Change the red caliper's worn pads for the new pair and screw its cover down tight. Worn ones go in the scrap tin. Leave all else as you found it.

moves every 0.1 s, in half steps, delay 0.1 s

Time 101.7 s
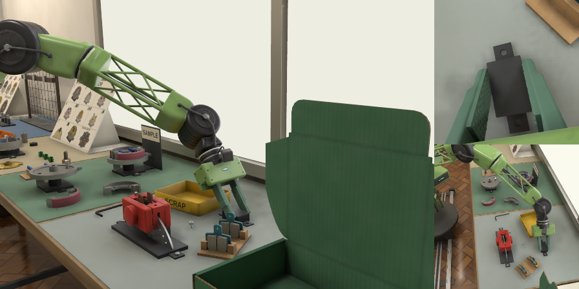C512 R513596493539579452423500437035e384495523

R500502500500500500515
hold
hold
hold
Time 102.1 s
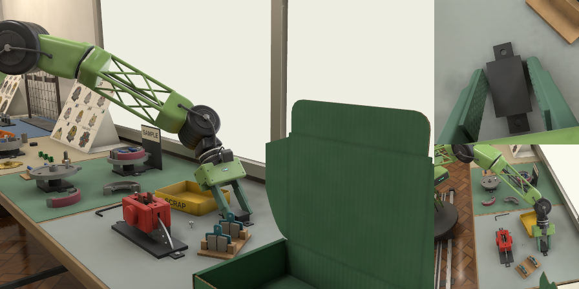C512 R513596493539579452423500437050e384495523

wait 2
R500492500
R498484499
R497472498
R493462496
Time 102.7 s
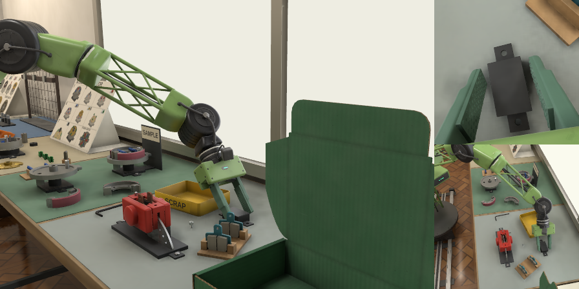C512 R513594493539579452423500437050e383495523

R478452490
R459450479500500500490
R434452467
R415456459500500500479
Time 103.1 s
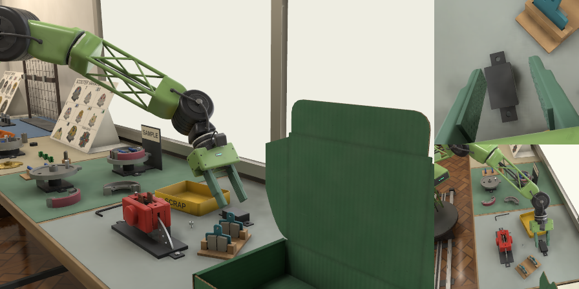C512 R508585491539579452423500437046e378486522

R404456455
R402460454501502503481
R398460452
R402462454500500500493
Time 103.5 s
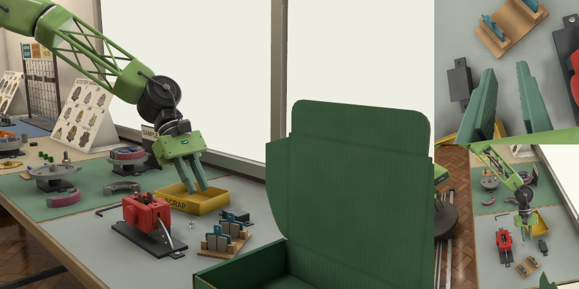C512 R488576481539579452422500437018e364466516

R417470460500500500500
R434486467
R459506479
R476518489
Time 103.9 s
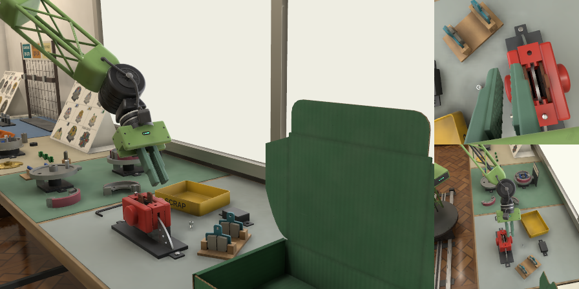C512 R470570473540579452423501437011e351452512

R493528496
R498526499
R500520500
R500514500500500500489
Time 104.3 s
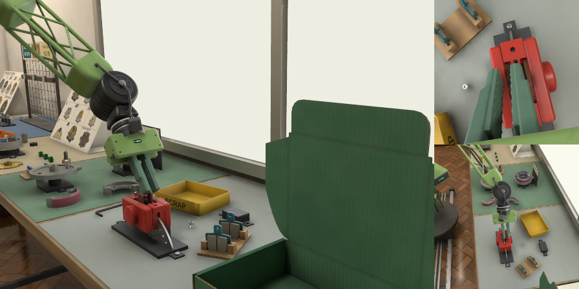C512 R467574471539579452422500437011e351453511

R500506500
hold
hold
hold
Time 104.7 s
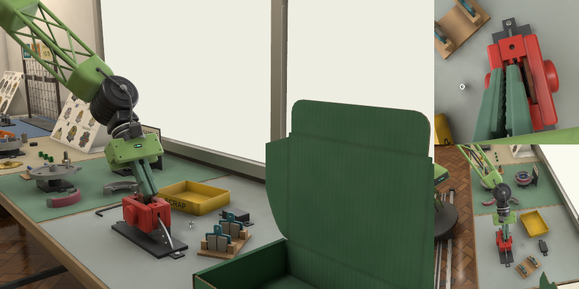C512 R467576471539579452422500437003e352454511

hold
R500492500
R500484500
R500472500
R500464500
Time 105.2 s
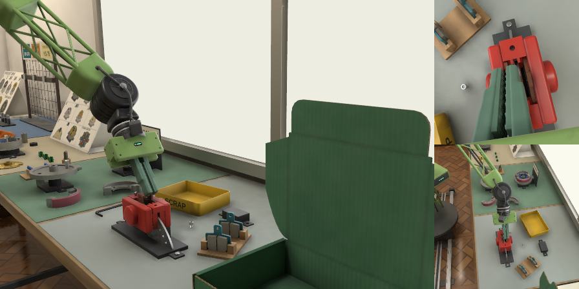C512 R467574471539579452422500437003e352453511

R500452500
R501446503
R503452515496494503500
R507468532493488505500
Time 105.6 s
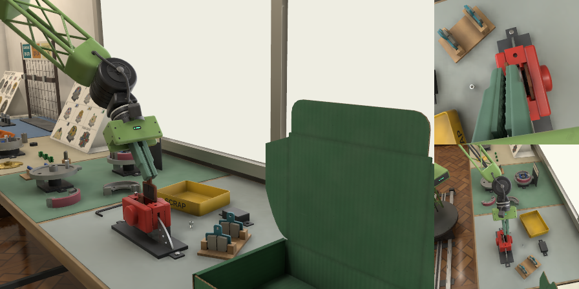C512 R467565471539579452422500437003e348449511

R515490554489480508500
R518506574483472509500
R523522593480464512500
R525530606477458512500
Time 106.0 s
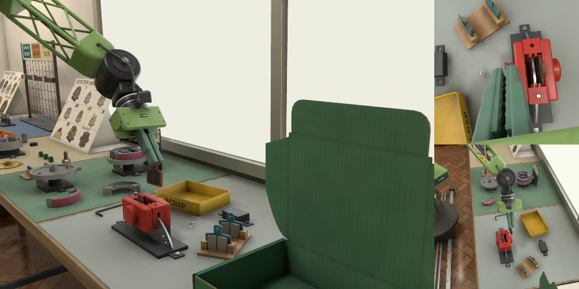C512 R469561482542577452433490427003e347448517

R527534611476456514500
R527532611476456514500
R527534611477456512500
R525534606478458511500
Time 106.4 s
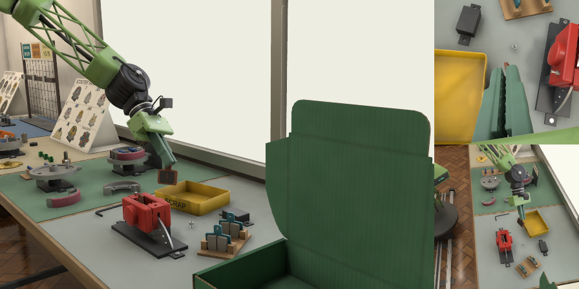C512 R475568506549573453461470413003e352453530

R521530590479466509500
R515524568484474507500
R511520543491482504500
R506512522496490503500
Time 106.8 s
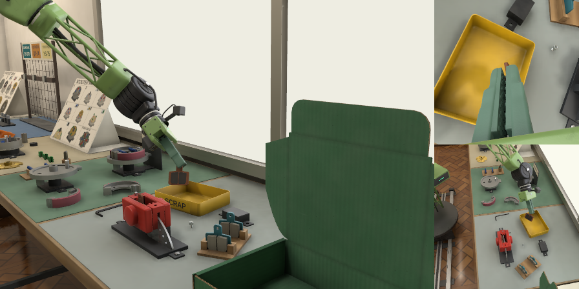C512 R480575525556570456487455412003e355458540

R502506508
hold
hold
hold
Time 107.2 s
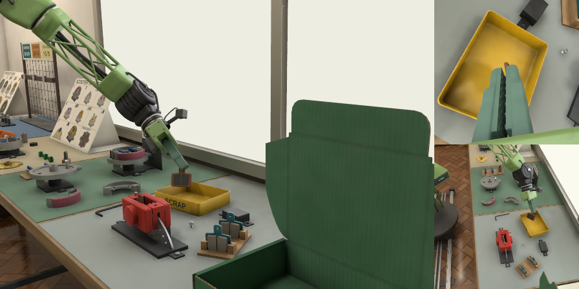C512 R481577528557570457491453412003e356459542

hold
R500504500
R500514500
R500526500
R500536500
R500538500
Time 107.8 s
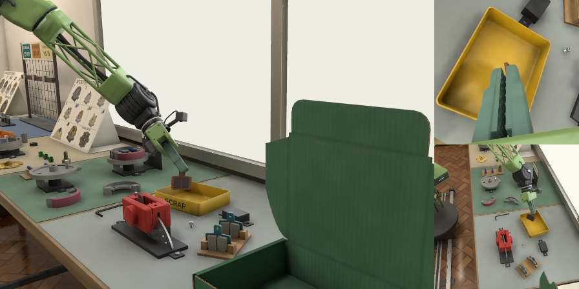C512 R481579528557570457491453412003e358460542

R500534500
R500520500
R500510500
R500504500
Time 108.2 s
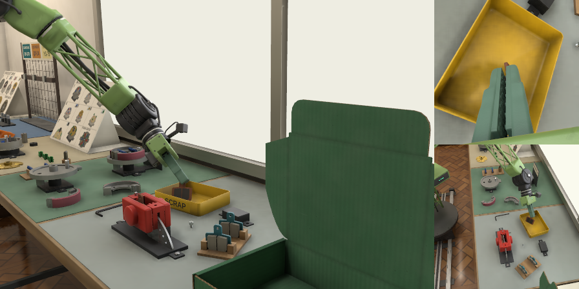C512 R481586528557570457491453412003e361463543

hold
hold
R500500500500500500518
hold
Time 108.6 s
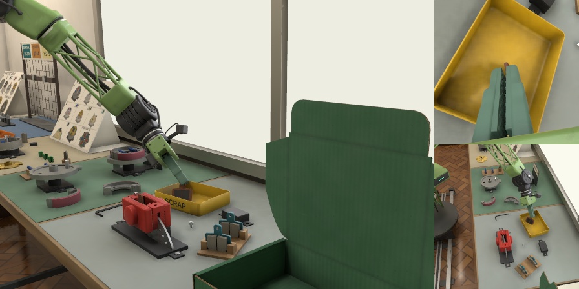C512 R481587528557570457491453412003e361464543

hold
hold
hold
hold
R500494500
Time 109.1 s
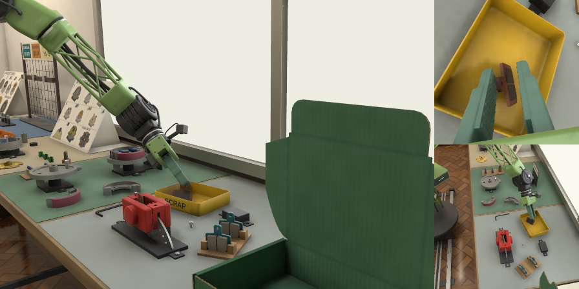C512 R481587528557570457491453412024e361464543

R500484500
R500470500
R498462495
R493456480504506497500
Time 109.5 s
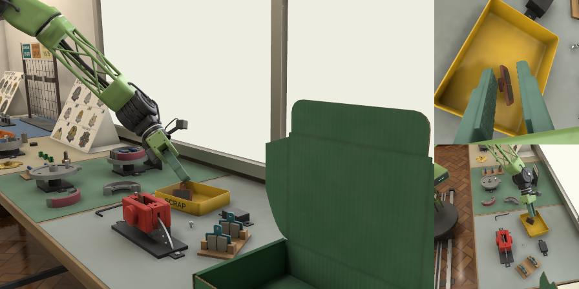C512 R481583528557570457491453412024e359462542

R488458461509514496500
R482466435515524494500
R476474413518532492494
R469482396522538489500
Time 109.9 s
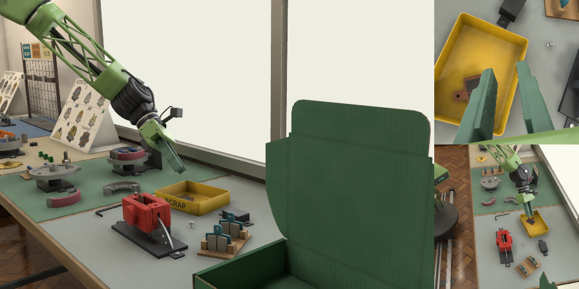C512 R477574517554571455478461411024e355456537

R468484390525540489491
R468484390522540489500
R467484395520540488497
R467486395520540488500
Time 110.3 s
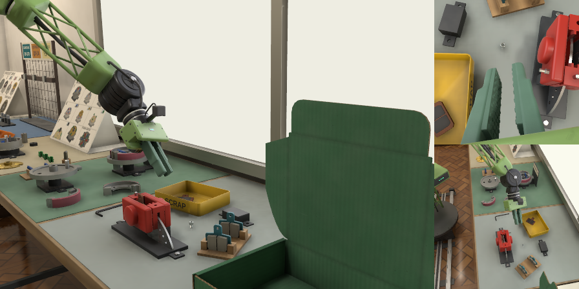C512 R471571494547575453449479416013e351452525

R468484393521540487500
R472492406520536488500
R479502426514528492500
R487514454507518495500
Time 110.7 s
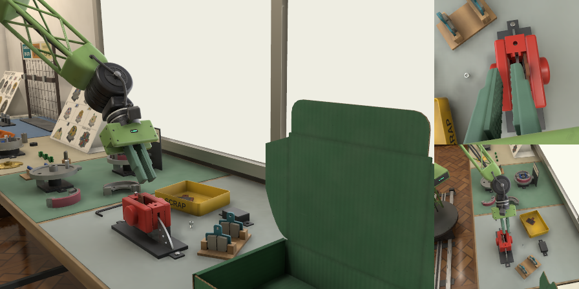C512 R464568473540578453427497432012e347449513

R493524475504510497500
R496528491
R499528497
R500520500
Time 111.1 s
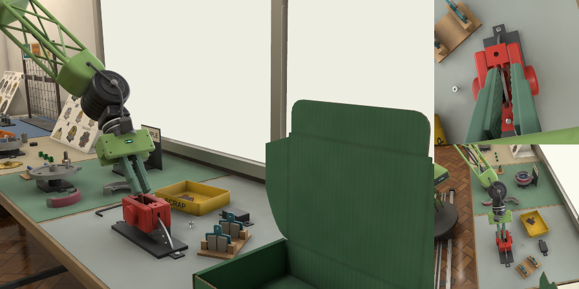C512 R463574468539579452422500437012e349450509

R500512500500500500488
R499506502
hold
hold
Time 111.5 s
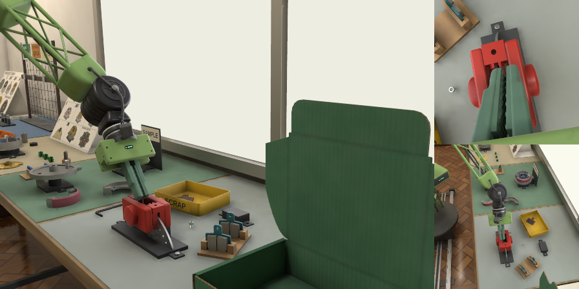C512 R463576468539579452422500437003e350452509

R500502500
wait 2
R500494500
R500486500
R500474500
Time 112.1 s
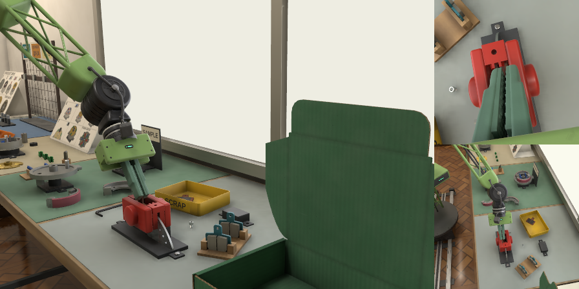C512 R463575468539579452422500437003e350452509

R500462500
R500450500
R501446503
R508456511497494501500
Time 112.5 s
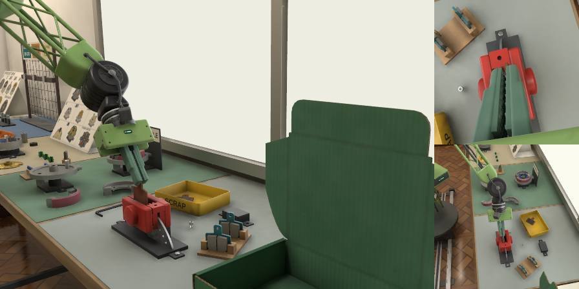C512 R463568468539579452422500437003e346448509

R516468525494488503500
R530488549489478508500
R543506570483470509500
R553522585480462512500
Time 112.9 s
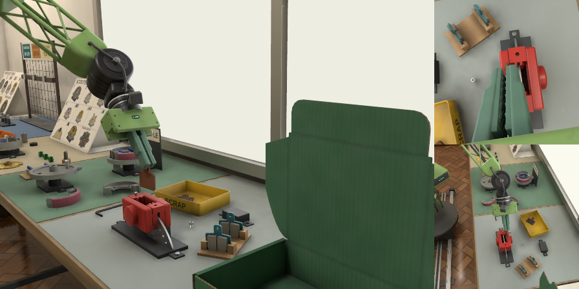C512 R467561476541577452431493428003e345447512

R557530594477458512500
R559534595477456512500
R557532591477458512500
R557530591475458511500
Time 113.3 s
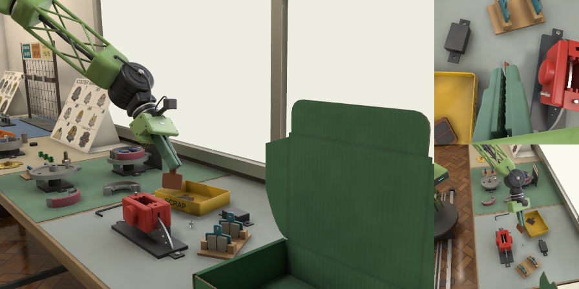C512 R480568495549574453457474413003e353454523

R556532593475458511500
R547532579479466509500
R536526559485474506500
R522518538491482504500
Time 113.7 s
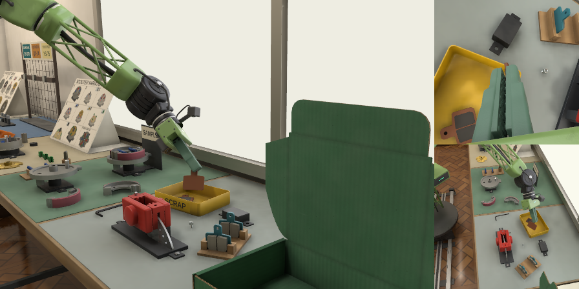C512 R491574513556570456484456411003e360462533

R513510519495490502500
R505506507
hold
hold
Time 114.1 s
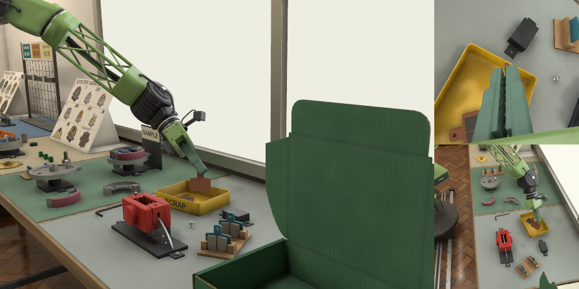C512 R493577517558569457491453412003e363465536

hold
R500506500
R500514500
R500526500
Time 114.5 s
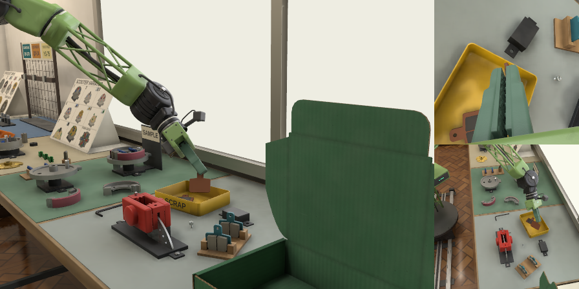C512 R493577517558569457491453412003e363465536

R500534500
R500538500
R500534500
R500522500
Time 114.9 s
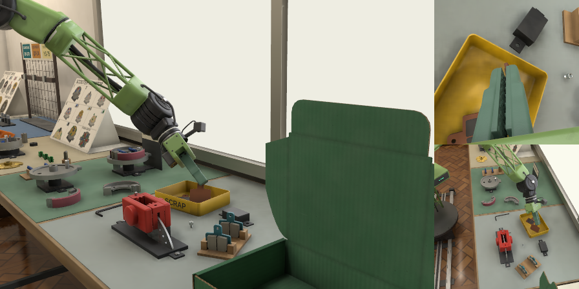C512 R493585517558569457491453412003e366469536

R500510500
R500504500
hold
hold
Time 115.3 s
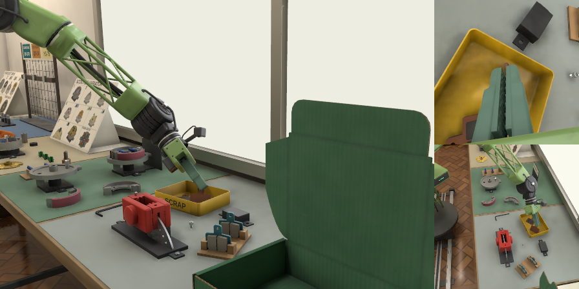C512 R493587517558569457491453412003e367470536

R500500500500500500518
hold
hold
hold
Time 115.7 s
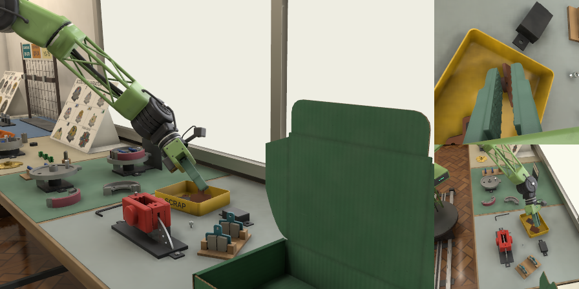C512 R493587517558569457491453412019e367470536

hold
hold
R500494500
R500486500
R500476500
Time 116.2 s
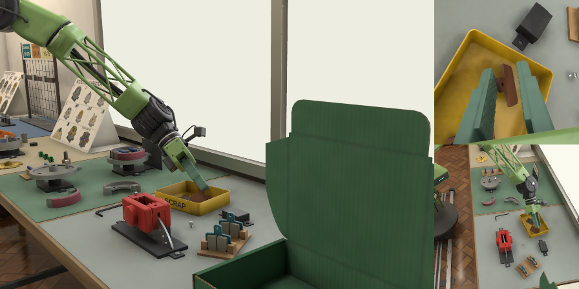C512 R493586517558569457491453412024e367470536

R499468497
R503462486503502502500
R508462473508506502500
R516474452513510501500
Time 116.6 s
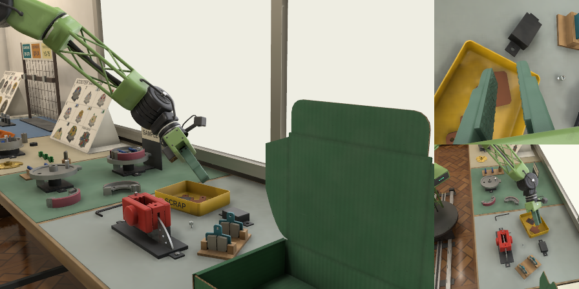C512 R493580516557570457490454412024e365467535

R521486434519512499500
R528496417523514499500
R531498407527516497500
R533502404526516494500
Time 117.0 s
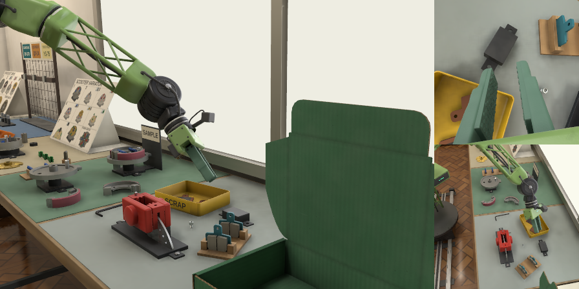C512 R499576500553576463481468407024e366468525

R534502402527516492500
R536504403526516490500
R536502403526514487503
R530504423520510488500
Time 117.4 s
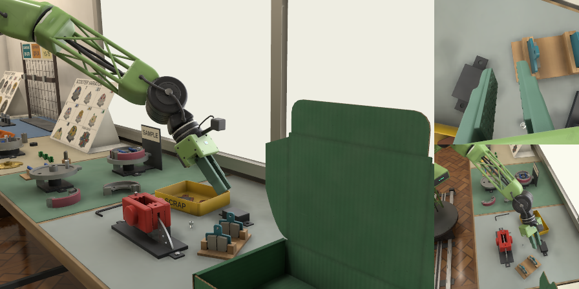C512 R506577479554579472468489406024e369473510

R521506443514508492500
R512504470507504495500
R505508487504502497500
R502506497
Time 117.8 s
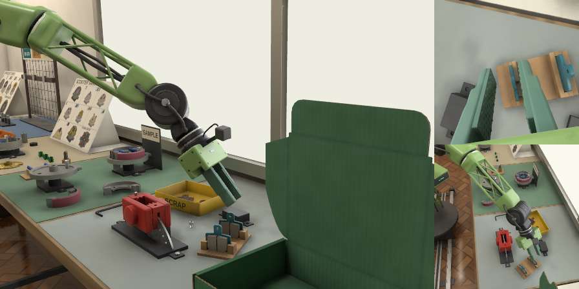C512 R510578469557579477463499407027e371478500

R499502497
hold
hold
R500510500500500500494
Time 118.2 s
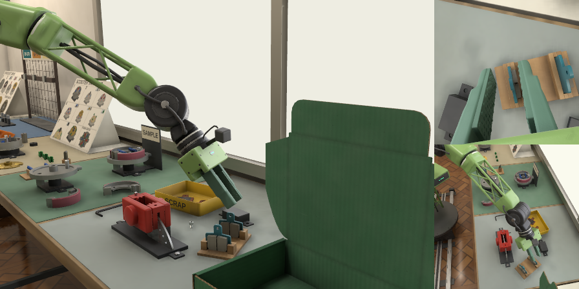C512 R510578468557579477463500407027e371478500

R499520502500500500487
R499530502
R499530502
R500524500
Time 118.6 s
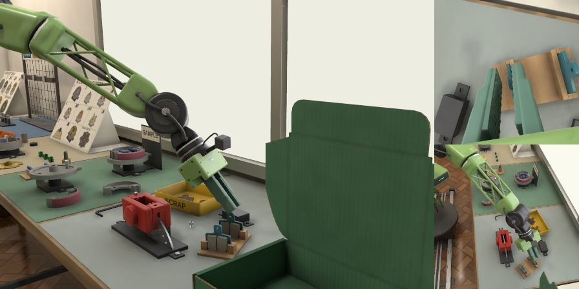C512 R510583468557579477463500407014e372479500

R500514500
hold
hold
R500500500500500500486
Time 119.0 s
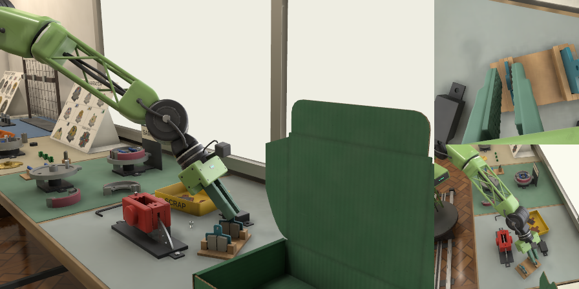C512 R510586468557579477463500407014e373481499

hold
hold
hold
hold
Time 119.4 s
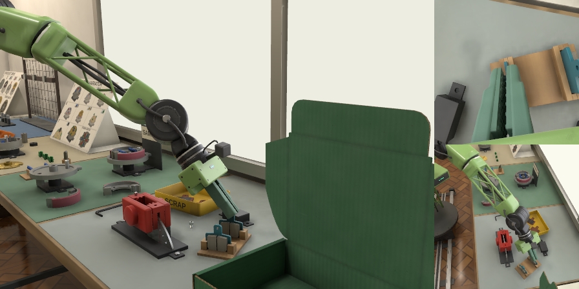C512 R510586468557579477463500407003e373481499

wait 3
R500494500
R500484500
R500470500
R497458501500502500500
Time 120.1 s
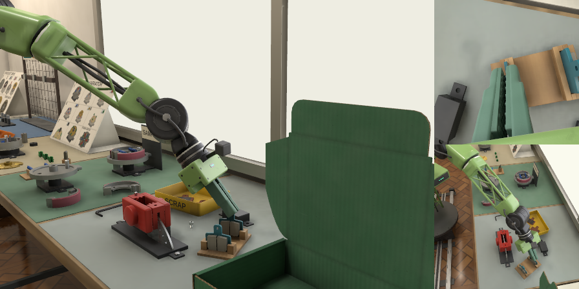C512 R510584468557579477463500407003e373480500

R484450500502506501500
R467444502503512504500
R441446503502520505500
R419450505502528505500
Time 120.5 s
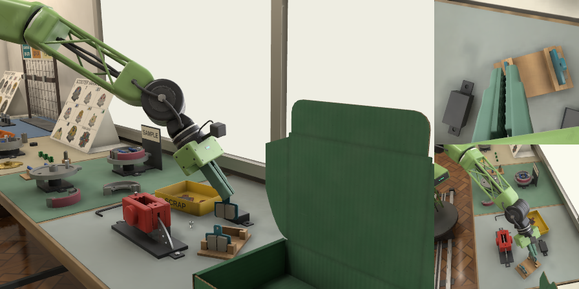C512 R506574469555580475459500409003e369474501

R400456506501534503500
R390462507501538503500
R389470509499538502500
R396480506496534500500
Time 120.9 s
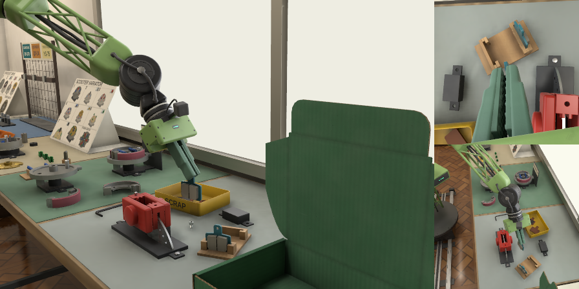C512 R486565470547581464438501421003e356458506

R415496505497528498500
R440506505497520498500
R469514503498512499500
R488516500
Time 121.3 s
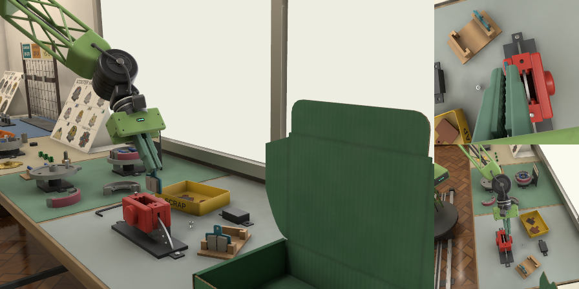C512 R469562471540579454425500434003e347449511

R497510498
hold
hold
hold
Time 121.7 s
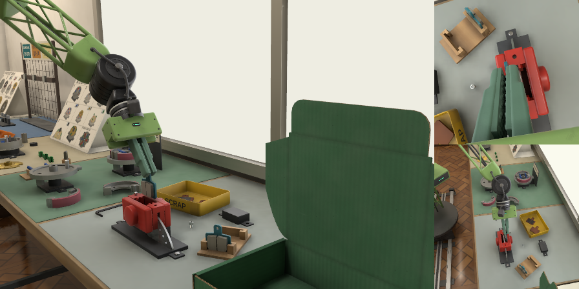C512 R467564471539579452422500437003e347449511

hold
R500502500
hold
R499506502497500501500
R499510502
R499512502500502500500
